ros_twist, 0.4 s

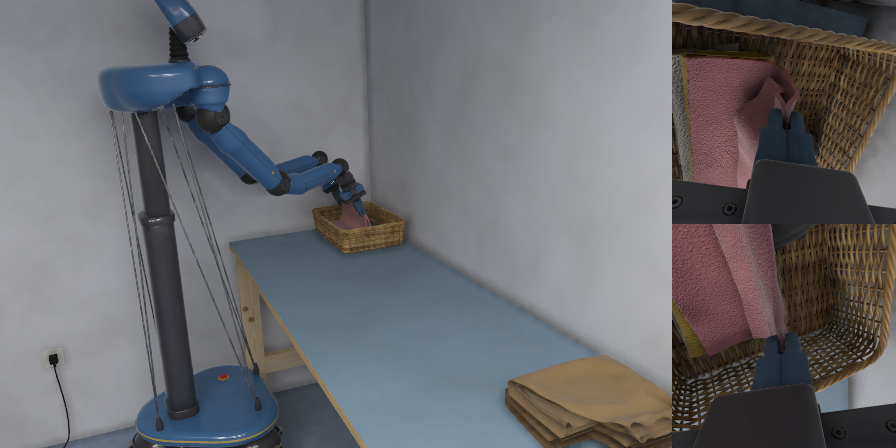R 703 -32 144, 41 -2 -91, 91 -5 41, 4. L 714 211 142, 41 -2 -91, 91 -5 41, 5. Base. Camera -343 -2194 788, 38 88 -28, 91 -41 -5

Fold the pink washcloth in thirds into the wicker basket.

right_twist: {linear: {x: 0.023, y: -0.001, z: -0.002}, angular: {x: 0.00, y: 0.01, z: 0.01}}
right_gripper: {position: 0.000}
left_twist: {linear: {x: 0.020, y: -0.002, z: -0.003}, angular: {x: 0.00, y: 0.00, z: 0.01}}
left_gripper: {position: 0.000}
cmd_vel: {linear: {x: 0.000, y: 0.000}, angular: {z: 0.000}}
